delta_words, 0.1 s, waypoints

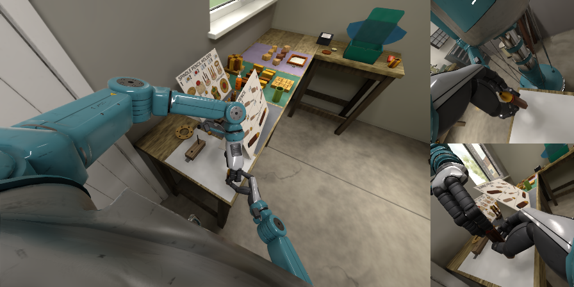R 62 580 267, -85 19 49, 50 -1 87, 17, tips 16 29 124, 24 61 125, 7 61 125. L 58 527 266, -2 100 0, -22 -1 97, 36, tips 15 -20 124, 24 -72 125, 6 -71 125. Base. Head 25 53. Camera 669, 0 80 60, 100 0 0

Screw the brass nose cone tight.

R right 1 tipaway 0 close 15t502522493i498489496m498490495 L right 1 down 1 away 1 ccw 36 tipright 1 open 2t500500501i500498500m500499500 B500500500 E499500
